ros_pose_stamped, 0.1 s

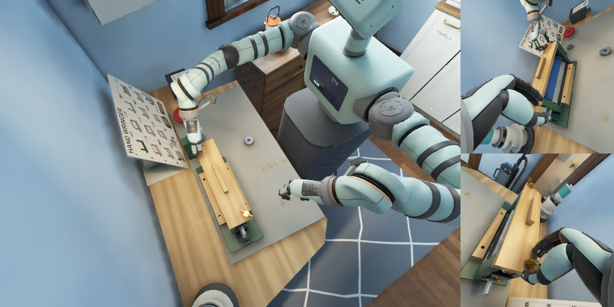R 619 -1 219, 0 0 -100, 39 92 0, 35, tips 12 14 104, 17 62 105, 3 63 105. L 450 310 315, 0 0 -100, -77 64 0, 23, tips 13 -21 105, 17 -57 105, 4 -57 105. Base. Camera 642 394 875, -14 -43 -89, -91 42 -6
right_pose: {position: {x: 0.6186, y: -0.0009, z: 0.2190}, orientation: {x: 0.198, y: 0.980, z: -0.001, w: 0.002}}
right_gripper: {position: 0.0351}
right_thumb: {thumb_x: 0.0124, thumb_y: 0.0144, thumb_z: 0.1041}
right_index: {index_x: 0.0175, index_y: 0.0615, index_z: 0.1053}
right_middle: {middle_x: 0.0031, middle_y: 0.0626, middle_z: 0.1049}
left_pose: {position: {x: 0.4504, y: 0.3105, z: 0.3155}, orientation: {x: -0.423, y: 0.906, z: 0.000, w: 0.001}}
left_gripper: {position: 0.0235}
left_thumb: {thumb_x: 0.0125, thumb_y: -0.0212, thumb_z: 0.1047}
left_index: {index_x: 0.0172, index_y: -0.0572, index_z: 0.1053}
left_middle: {middle_x: 0.0036, middle_y: -0.0575, middle_z: 0.1053}
base: {forward: 0.0000, left: 0.0000, turn_left: 0.000}

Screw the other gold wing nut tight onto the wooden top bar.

right_pose: {position: {x: 0.6252, y: -0.0024, z: 0.2167}, orientation: {x: 0.181, y: 0.983, z: -0.001, w: 0.002}}
right_gripper: {position: 0.0283}
right_thumb: {thumb_x: 0.0124, thumb_y: 0.0183, thumb_z: 0.1041}
right_index: {index_x: 0.0175, index_y: 0.0567, index_z: 0.1053}
right_middle: {middle_x: 0.0031, middle_y: 0.0588, middle_z: 0.1049}
left_pose: {position: {x: 0.4510, y: 0.3130, z: 0.3144}, orientation: {x: -0.424, y: 0.906, z: -0.001, w: 0.000}}
left_gripper: {position: 0.0240}
left_thumb: {thumb_x: 0.0125, thumb_y: -0.0209, thumb_z: 0.1049}
left_index: {index_x: 0.0173, index_y: -0.0574, index_z: 0.1053}
left_middle: {middle_x: 0.0037, middle_y: -0.0573, middle_z: 0.1057}
base: {forward: 0.0001, left: 0.0000, turn_left: 0.000}
